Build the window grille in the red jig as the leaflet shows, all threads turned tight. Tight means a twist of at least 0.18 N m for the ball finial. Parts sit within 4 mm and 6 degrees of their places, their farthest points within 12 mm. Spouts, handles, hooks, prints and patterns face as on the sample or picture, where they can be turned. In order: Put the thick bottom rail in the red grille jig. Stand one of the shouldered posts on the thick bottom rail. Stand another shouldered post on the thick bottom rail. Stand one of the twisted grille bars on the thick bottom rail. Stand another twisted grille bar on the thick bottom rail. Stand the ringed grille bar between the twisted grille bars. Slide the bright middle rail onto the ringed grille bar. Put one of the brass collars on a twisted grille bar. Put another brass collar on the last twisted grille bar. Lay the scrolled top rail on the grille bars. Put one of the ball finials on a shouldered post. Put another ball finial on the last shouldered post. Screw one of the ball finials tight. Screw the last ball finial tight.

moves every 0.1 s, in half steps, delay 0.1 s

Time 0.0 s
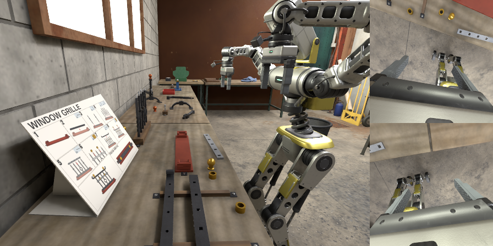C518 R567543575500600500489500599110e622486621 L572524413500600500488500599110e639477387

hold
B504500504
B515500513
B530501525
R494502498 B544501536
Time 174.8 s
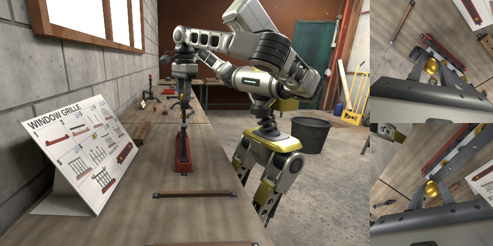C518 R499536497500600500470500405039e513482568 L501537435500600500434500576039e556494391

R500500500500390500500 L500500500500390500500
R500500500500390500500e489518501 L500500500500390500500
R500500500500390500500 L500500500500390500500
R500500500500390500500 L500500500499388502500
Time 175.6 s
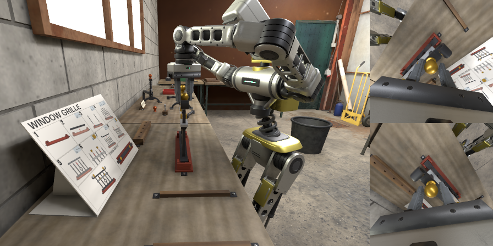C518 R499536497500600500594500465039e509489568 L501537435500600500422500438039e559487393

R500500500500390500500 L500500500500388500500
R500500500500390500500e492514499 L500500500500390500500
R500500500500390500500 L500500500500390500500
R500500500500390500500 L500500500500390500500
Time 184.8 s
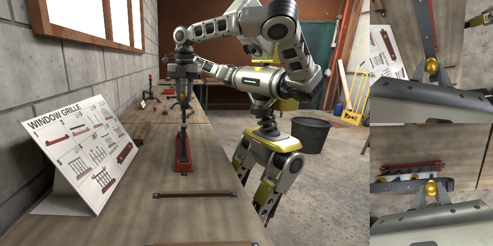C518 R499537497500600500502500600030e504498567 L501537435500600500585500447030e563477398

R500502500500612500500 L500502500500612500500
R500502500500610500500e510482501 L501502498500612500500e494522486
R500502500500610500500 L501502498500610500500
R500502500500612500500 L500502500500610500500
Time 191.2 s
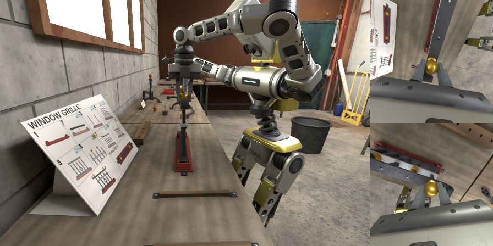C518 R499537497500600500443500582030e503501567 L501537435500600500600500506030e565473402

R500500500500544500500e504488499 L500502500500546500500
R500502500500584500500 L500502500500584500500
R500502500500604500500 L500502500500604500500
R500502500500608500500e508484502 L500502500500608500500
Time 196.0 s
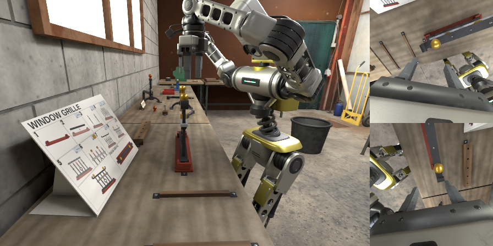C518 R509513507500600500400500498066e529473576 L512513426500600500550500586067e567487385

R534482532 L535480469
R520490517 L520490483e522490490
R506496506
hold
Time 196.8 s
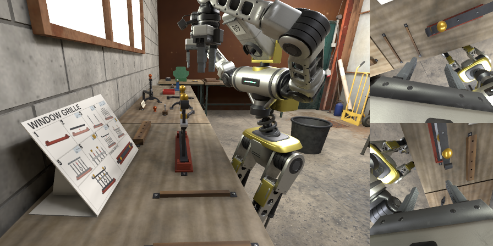C518 R516510513500600500400500498070e531475580 L519510420500600500551500586071e572486382

hold
hold
hold
hold
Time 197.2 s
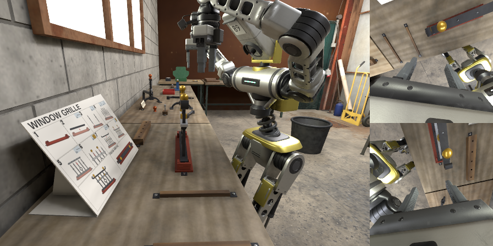C518 R516510513500600500400500498070e531475580 L519510421500600500551500586071e572486382

hold
hold
hold
hold
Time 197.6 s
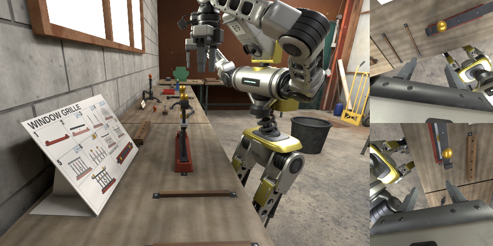C518 R516510513500600500400500498070e531475580 L519510421500600500551500586071e572486382

done
